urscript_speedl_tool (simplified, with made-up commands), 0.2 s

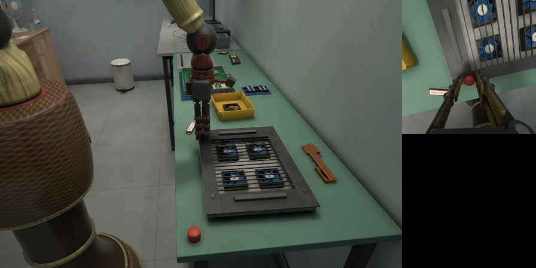R -2 435 730, 0 100 0, -14 0 -99, 36. Camera 493, -1 52 85, 100 3 0

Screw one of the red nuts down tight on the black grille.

speedl(in_tool([0.002, 0.002, -0.001, 0.00, 0.02, -0.16]), a=5)
rq_move(210)
